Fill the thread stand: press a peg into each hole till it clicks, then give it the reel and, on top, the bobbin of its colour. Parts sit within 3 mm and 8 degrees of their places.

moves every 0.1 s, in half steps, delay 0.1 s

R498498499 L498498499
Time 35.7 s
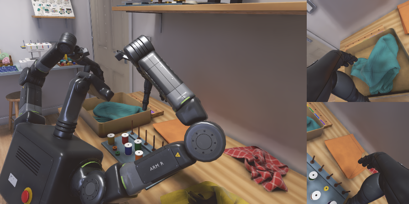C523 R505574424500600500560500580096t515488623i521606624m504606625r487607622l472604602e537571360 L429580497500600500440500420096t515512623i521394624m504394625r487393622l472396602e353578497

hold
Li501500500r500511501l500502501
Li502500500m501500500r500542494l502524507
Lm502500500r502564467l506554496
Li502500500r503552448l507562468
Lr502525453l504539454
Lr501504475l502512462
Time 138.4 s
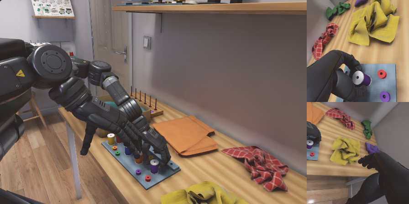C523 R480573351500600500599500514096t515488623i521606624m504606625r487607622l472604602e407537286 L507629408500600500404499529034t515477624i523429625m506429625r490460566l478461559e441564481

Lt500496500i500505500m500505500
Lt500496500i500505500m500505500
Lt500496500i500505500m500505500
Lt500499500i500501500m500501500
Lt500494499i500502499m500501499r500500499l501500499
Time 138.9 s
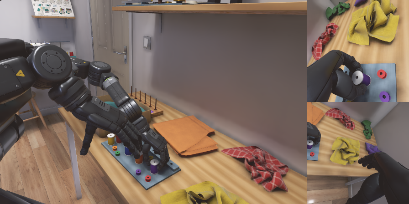C523 R480573351500600500599500514096t515488623i521606624m504606625r487607622l472604602e407537286 L507629408500600500404500529026t515476625i524434626m506434626r490460566l478461559e441564481

L496492503t501493498r500500497l501500497
L498482504t501492498i500504499m500503499
L499470515m500504499r500500497e503478515
L500460537500498500500t500494499i499505499r500500497l500499498
L499458568500496500500
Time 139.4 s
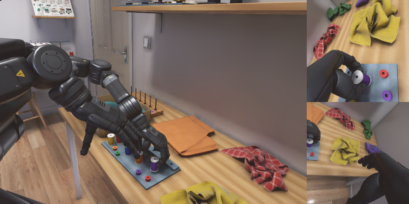C523 R480573351500600500599500514096t515488623i521606624m504606625r487607622l472604602e407537286 L507625411500600500404500528025t515474624i524434626m507434625r491460562l479461556e442560485

L500462596500494500500
L500468616500494500500t501493499r499499498l500499498e479476593
L500472621498494499500e474476593
L500474621500494500500
L498476620500492500500
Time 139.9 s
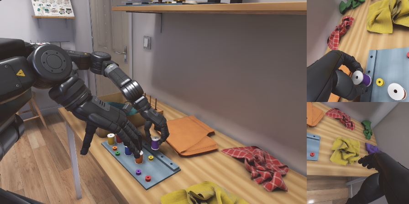C523 R480574351500600500599500515096t515488623i521606624m504606625r487607622l472604602e407537286 L507618438500600500403500523025t515474625i524435625m507434625r490459559l478459554e436555506

L500476621500492500500
L500476621500494500500e457480574
L501476624500494500500e455478569
L499476623499494502500e454480564
L499478623499494502500e451486560
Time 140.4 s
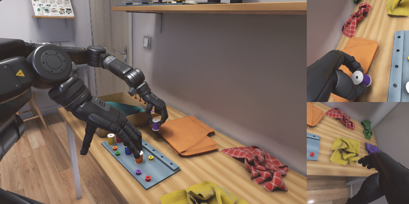C523 R480573351500600500599500515096t515488623i521606624m504606625r487607622l472604602e407537286 L508612468500600500402500518025t515474625i524435625m507434625r490459559l478459553e425551525

L500476621500494500500e452486554
L500476621500492500500e456488547
L500474621500492500500e454488543
L501476624502494501500e460490535
L501476624500494500500e462492532
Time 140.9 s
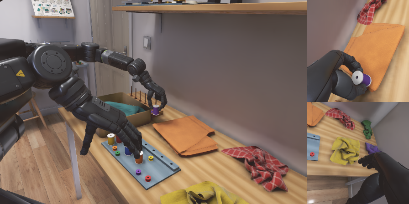C523 R480573351500600500599500514096t515488623i521606624m504606625r487607622l472604602e407537286 L508607497500600500401500512025t515474625i524435625m507434625r490459559l478459553e414548536

L500476621500494500500e465494526
L499476623500492500500e467494523
L499478618501492498500
L499482614501494498500
L500488600500494500500
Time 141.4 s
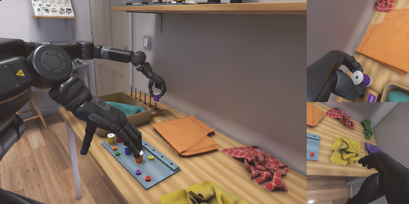C523 R480573351500600500599500514096t515488623i521606624m504606625r487607622l472604602e407537286 L508602527500600500400500506025t515474625i524435625m507434625r490459559l478459553e407547541

L500496587
L499506561
L499514536
L499514515503498499500
hold
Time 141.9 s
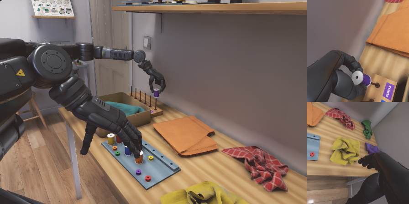C523 R480573351500600500599500514096t515488623i521606624m504606625r487607622l472604602e407537286 L509604541500600500400500504025t515474625i524435625m507434625r490459559l478459553e407549541

hold
L498498499500500500500
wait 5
L497496496
hold
hold
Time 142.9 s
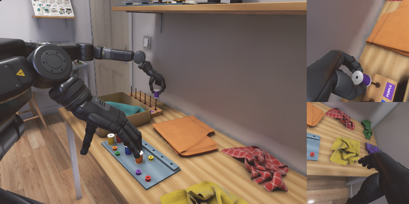C523 R480573351500600500599500514096t515488623i521606624m504606625r487607622l472604602e407537286 L509604540500600500400500504025t515474625i524435625m507434625r490459559l478459553e407549541

L497498501
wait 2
L497500501
L496504500
L496504500
L496504500
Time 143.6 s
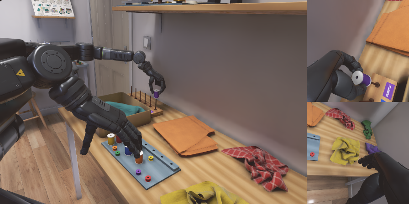C523 R480573351500600500599500514096t515488623i521606624m504606625r487607622l472604602e407537286 L508605540500600500400500504025t515474625i524435625m507434625r490459559l478459553e407550542

L497508501
L498516499
L498526499
L498536499e504510497
L497548501e505514496
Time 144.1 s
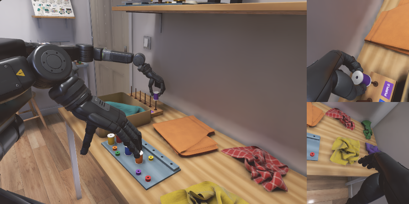C523 R480573351500600500599500514096t515488623i521606624m504606625r487607622l472604602e407537286 L508609540500600500400500504025t515474625i524435625m507434625r490459559l478459553e407552541

L497554501t502493498i500503499r500499500
L498554499
L498548499
L498534499
L497518501
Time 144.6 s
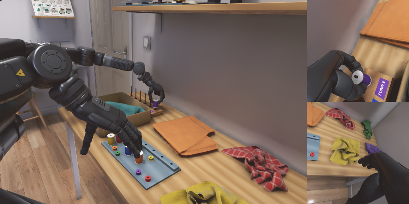C523 R480573351500600500599500514096t515488623i521606624m504606625r487607622l472604602e407537286 L508622540500600500400500504025t516474624i524434625m507434625r490458559l478459553e408557539

L499506502
L498500499
L498498499
hold
hold
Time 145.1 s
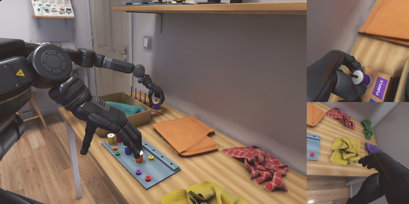C523 R480573351500600500599500514096t515488623i521606624m504606625r487607622l472604602e407537286 L508624540500600500400500504025t516474624i524434625m507434625r490458559l478459553e408557539

L498498499498502499500t500497500i500502500m500501500
Lt499500500i500501500m500501500
L497498501500504500500t500501500i500499500m500499500
Lt500501500i500498500m500498500
L498498499500504500500t501502500i500497500m500497500
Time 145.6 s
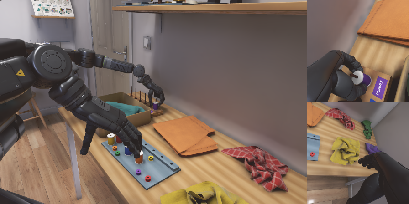C523 R480573351500600500599500514096t515488623i521606624m504606625r487607622l472604602e407537286 L508624541500600500400500506028t516476624i524433626m507433625r490458559l478459553e408558539

L500498500500504500500t500503500i500497500m500497500
L500492500t500508500i500491500m500491500r500500502l500500502
L498480499i500491500m500491500
L498442499t499506500
L498412499i499497500r500500502l500500502
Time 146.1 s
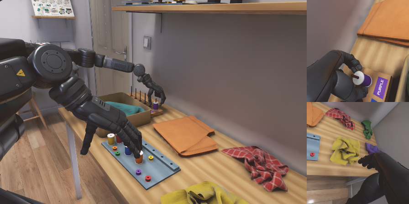C523 R480573351500600500599500514096t515488623i521606624m504606625r487607622l472604602e407537286 L508620540500600500400500508046t516483624i524423626m507423625r490458561l478459555e408556540

L494414490e488458514
L490440472500502500500r500500502
L483468440500504500500r500500502l500500502
L476484411500506500500r500500502
L469496394500506500500r500500502
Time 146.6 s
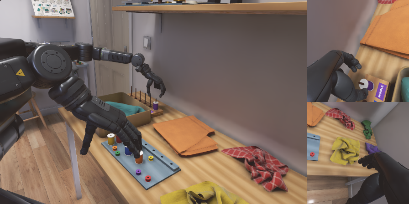C523 R480573351500600500599500514096t515488623i521606624m504606625r487607622l472604602e407537286 L506607530500600500401500510048t515485624i523422626m507422625r490459564l478459558e404549543

L468502391499506502500l501501501
L468508389499506502500r500501501e503494499
L469508390500506500500r500501501e506494497
L468510391498506499500e513498493
L469510390498508499500l500501501
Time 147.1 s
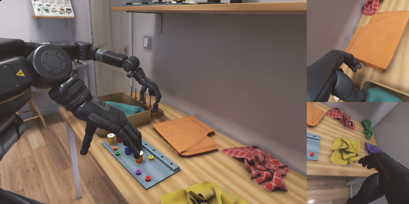C523 R480573351500600500599500514096t515488623i521606624m504606625r487607622l472604602e407537286 L498609503500600500401500515048t515485624i523422626m507422625r490459566l479460559e405548543

L468510391499508502500
L468508391499506502500
L468508391500506500500
L470510392500506500500
L468510391500506500500e542508466
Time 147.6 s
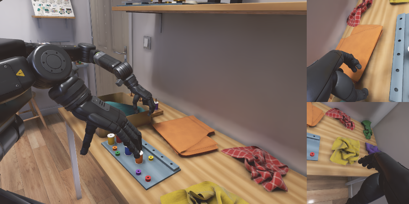C523 R480573351500600500599500514096t515488623i521606624m504606625r487607622l472604602e407537286 L491611476500600500402500521048t515485624i523422626m507422625r490460566l478461560e412551538

L468510391500506500500e544510462
L470508392500506500500e547510455
L470512392499506502500e548518451
L469512394498508499500e549518445
L470516401498506499500e544520444
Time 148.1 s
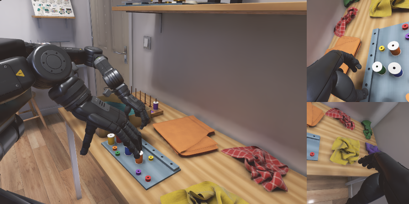C523 R480573351500600500599500514096t515488623i521606624m504606625r487607622l472604602e407537286 L483614449500600500403500526048t515485624i523422626m507422625r490460566l478461560e424555526

L475522418500506500500
L480526437
L487528461
L492526482
L497514496
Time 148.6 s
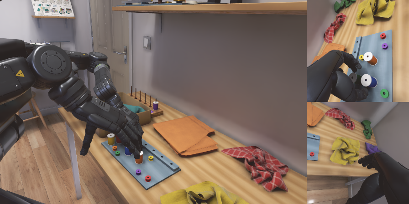C523 R480573351500600500599500514096t515488623i521606624m504606625r487607622l472604602e407537286 L479621435500600500404500528048t515485624i523422626m507422625r490460566l478461560e430560517

hold
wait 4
L498498504
hold
hold
L499498502
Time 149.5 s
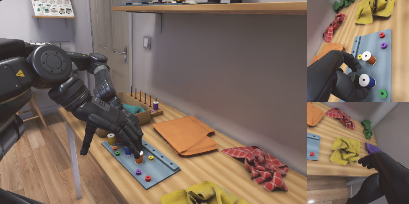C523 R480573351500600500599500514096t515488623i521606624m504606625r487607622l472604602e407537286 L479622435500600500404500528048t515485624i523422626m507422625r490460566l478461560e430561517

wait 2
L497518501t500495500i500505500m500505500
L497536501
L497542501t500495500i500505500m500505500
L499532502t500496500i500506500m500505500
L499518502t500496500i500506500m500505500
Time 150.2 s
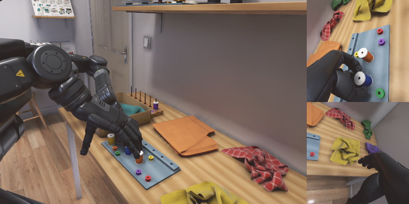C523 R480573351500600500599500514096t515488623i521606624m504606625r487607622l472604602e407537286 L479629435500600500404500528037t515480624i523428626m507428625r490460566l478461560e429565516

Lt500496500i500506500m500505500
Lt500496500i500506500m500505500
Lt500496500i500506500m500505500
Lt500495500i500504500m500505500
Lt500500499i500500499m500506500
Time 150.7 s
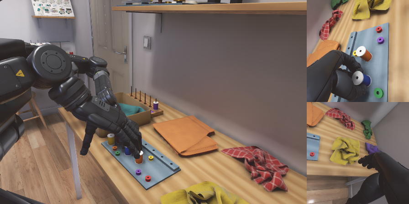C523 R480573351500600500599500514096t515488623i521606624m504606625r487607622l472604602e407537286 L479630435500600500404500528026t515476625i524435626m507435626r490460566l478461560e429566516

Lt500497499i500503499m500501499
L497492501t500492498i500506498m499502498r500500498l501499498
L497482501t500492499i500504500m499500499r500500497e504484502
L499464502t501493499m500501499l501500497
L500444504i499504499r500500497l500500498
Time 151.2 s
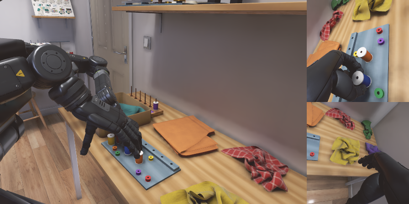C523 R480573351500600500599500514096t515488623i521606624m504606625r487607622l472604602e407537286 L479627435500600500404500528025t514475624i524436626m506436625r490460563l479460558e429563516

L501426519t501495499m500502499l500500498
L505418546500498500500
L510426576500496500500e469448556
L516448600500494500500e455458565
L518466613500492500500i499505499r500499499l500499499e445470568
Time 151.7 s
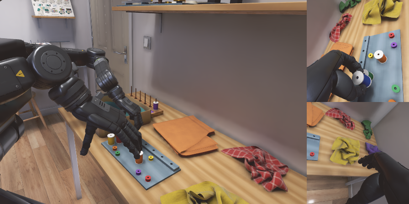C523 R480573351500600500599500514096t515488623i521606624m504606625r487607622l472604602e407537286 L482610448500600500403500526025t515476624i524436626m506436625r490460561l479460556e424553526

L521480616499492502500t502494499e440482563
L520484618500492500500r500499499e439484558
L520486618500494500500e440486551
L519484620500494500500t501493499m500501500r500500499e440484547
L520486618500492500500l501500499
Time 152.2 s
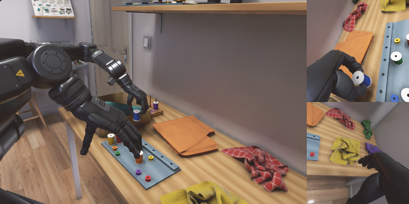C523 R480573351500600500599500514096t515488623i521606624m504606625r487607622l472604602e407537286 L487606477500600500402500520025t515476624i524436626m506436625r490459560l478459555e409549540

L520486618500492500500
L520484618500492500500i499506498m500502500
L520484618500492500500
L518484617501492498500
L520486618501492498500e472490514
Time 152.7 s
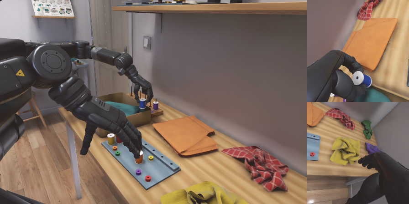C523 R480573351500600500599500514096t515488623i521606624m504606625r487607622l472604602e407537286 L492603505500600500401500513025t515476624i524436626m506436625r490459560l479459554e399547546

L520486618500492500500
L519484615500494500500
L519486615500494500500
L519488615501492498500
L519492611501492498500
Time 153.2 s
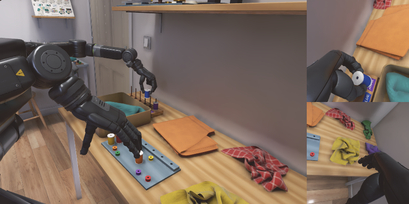C523 R480573351500600500599500514096t515488623i521606624m504606625r487607622l472604602e407537286 L497600534500600499400500507025t515476625i524436626m506436625r490459560l479459554e396547548

L515500597502494501500
L512512577502496501500
L508522552
L505524528501498498500e509504496
L501516510
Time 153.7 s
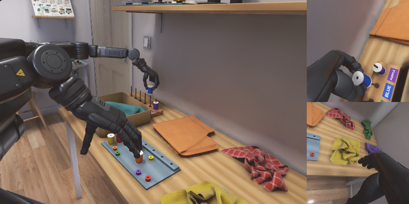C523 R480573351500600500599500514096t515488623i521606624m504606625r487607622l472604602e407537286 L500604552500600500400500504025t515476625i524436626m506436625r490459560l479459554e399549546

L499506502
hold
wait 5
L497496496
hold
hold
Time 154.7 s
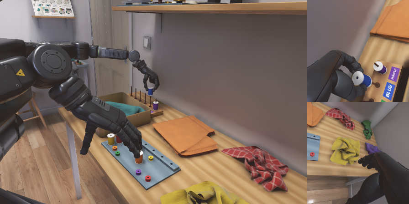C523 R480573351500600500599500514096t515488623i521606624m504606625r487607622l472604602e407537286 L500605552500600500400500504025t515476625i524436626m506436625r490459560l479459554e399549546

hold
L500502500
L501506503
L500512500
L500516500
L499528497
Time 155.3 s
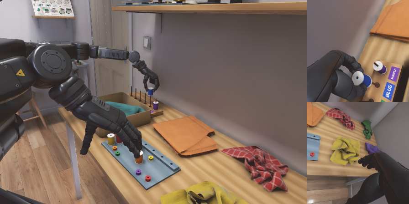C523 R480573351500600500599500514096t515488623i521606624m504606625r487607622l472604602e407537286 L500606552500600500400500504025t515476625i524436626m506436625r490459560l479459554e399550546

L498538499
L498548499
L498554499
L498554499
L498548499
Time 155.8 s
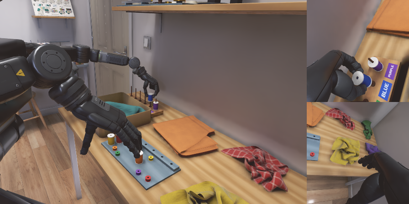C523 R480573351500600500599500514096t515488623i521606624m504606625r487607622l472604602e407537286 L500618552500600500400500504025t515476625i524436626m506436625r490459560l479459554e401555545

L498532499
L498518499
L498506499
hold
hold
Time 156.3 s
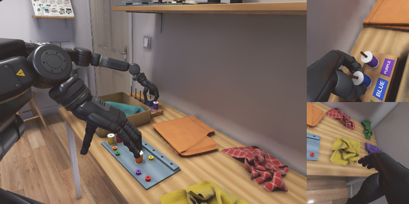C523 R480573351500600500599500514096t515488623i521606624m504606625r487607622l472604602e407537286 L500624552500600500400500504024t515476625i524436626m506436625r490459560l479459554e401557544

Lt500495499i499504499r500499499
L499498502500498500500t500498500i500501500m500501500r500500499
L499498502500496500500t500501500i500499500m500499500r500501500
L498498499500496500500t500501500i500499500m500498500r500500501
L498498499500496500500t500502500i500498500m500497500
L498498499500496500500t500502500i500497500m500497500
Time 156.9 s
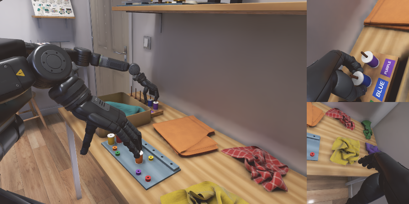C523 R480573351500600500599500514096t515488623i521606624m504606625r487607622l472604602e407537286 L500624552500600500400500501028t515478625i524435626m506435625r491459560l479459554e401557544

L500492500t501505500i500493500m500493500r500500501l500500501
L498478499t500509500i500487500m500488500r500500502l500501502
L498442499t500507500r499500503l500502503
L498412499t500503500i500494500r499500503l500502503e492458511
L497414489
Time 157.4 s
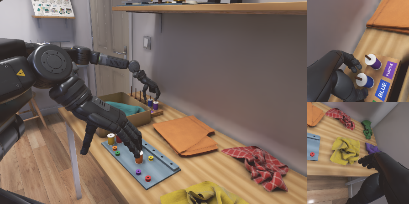C523 R480573351500600500599500514096t515488623i521606624m504606625r487607622l472604602e407537286 L500615552500600500400500500049t515486625i524422626m506422626r490459563l479461557e400553545

L496436475r500500502l500500502
L493462439r500500502
L491476408500498500500
L487492390r500501501l501500501
L486502385500498500500r500501501
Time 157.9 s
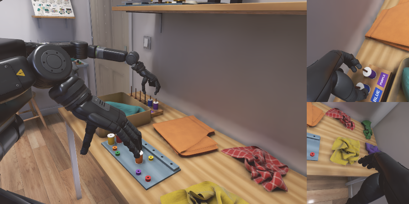C523 R480573351500600500599500514096t515488623i521606624m504606625r487607622l472604602e407537286 L499606536500600500400500499048t515485625i524422626m506422626r490459565l478461559e397548547

L487508383e513494493
L488508381
L488508384499498502500
L487510386
L487510386500498500500
